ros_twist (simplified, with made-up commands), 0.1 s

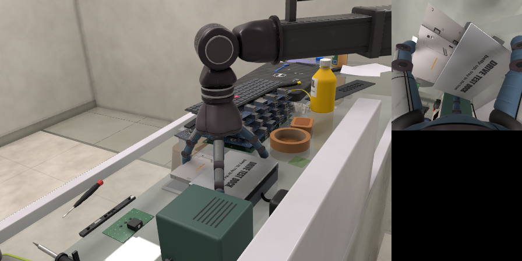R 518 -546 39, 0 -1 -100, 1 100 -1, 142, tips 0 -84 144, 89 51 135, -89 51 135. Camera 1038 -217 400, -74 -54 -40, -57 82 -7

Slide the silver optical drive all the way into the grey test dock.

twist: {linear: {x: 0.002, y: 0.012, z: 0.000}, angular: {x: 0.00, y: 0.00, z: 0.00}}
gripper: {position: 0.142}
thumb: {thumb_x: 0.000, thumb_y: 0.000, thumb_z: 0.000}
index: {index_x: 0.000, index_y: 0.000, index_z: 0.000}
middle: {middle_x: 0.000, middle_y: 0.000, middle_z: 0.000}
